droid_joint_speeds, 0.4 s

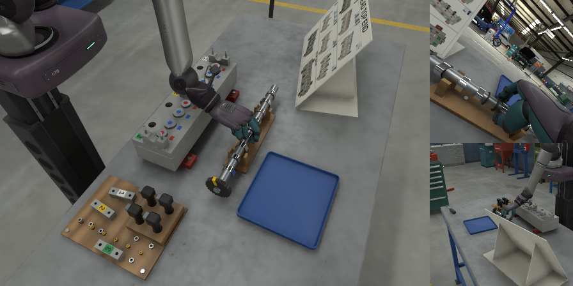R joints -49 75 -25 106 25 -43 26, 558 163 905, 34 0 -94, 94 0 34, 21, tips 16 27 124, 25 61 125, 8 64 125, -9 40 59, -21 40 53. Torso joints 875. Base. Camera 764 -381 1568, -32 56 -76, 89 45 -5

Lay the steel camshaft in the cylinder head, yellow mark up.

[-0.02, -0.11, -0.02, 0.08, -0.03, 0.02, -0.01, 0.93, 0.000, 0.000, 0.000, 0.000, 0.000, 0.000, 0.000, 0.000, 0.000, 0.000, 0.002, -0.003, -0.001, 0.004, -0.005, 0.000, 0.000, 0.000, 0.000]
